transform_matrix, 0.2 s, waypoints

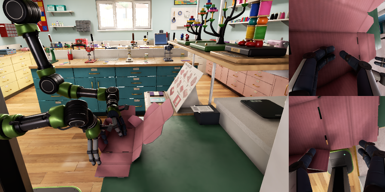R 471 -125 34, 16 3 -99, -13 -99 -5, 110, tips 0 -65 146, 12 63 146, -12 63 147. L 545 16 26, 34 -52 -78, -26 -85 46, 11, tips 0 15 146, 12 -14 147, -12 -11 145. Base. Camera 643 -750 514, 2 94 -35, 100 -3 -1
right matrix: 0.977 -0.135 0.164 0.471 -0.141 -0.989 0.031 -0.125 0.158 -0.054 -0.986 0.034; gripper: 0.110; thumb: 0.000 -0.065 0.146; index: 0.012 0.063 0.146; middle: -0.012 0.063 0.147
left matrix: 0.904 -0.257 0.341 0.545 -0.045 -0.852 -0.521 0.016 0.425 0.456 -0.782 0.026; gripper: 0.011; thumb: 0.000 0.015 0.146; index: 0.012 -0.014 0.147; middle: -0.012 -0.011 0.145
base: 0.000 0.000 0.000

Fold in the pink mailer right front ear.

right matrix: 0.979 -0.129 0.160 0.481 -0.137 -0.990 0.034 -0.135 0.154 -0.055 -0.987 0.034; gripper: 0.111; middle: -0.012 0.063 0.146
left matrix: 0.905 -0.252 0.343 0.544 -0.046 -0.860 -0.509 0.017 0.423 0.444 -0.789 0.017; gripper: 0.030; thumb: 0.000 0.015 0.145; middle: -0.012 -0.049 0.151
base: 0.000 0.001 0.000
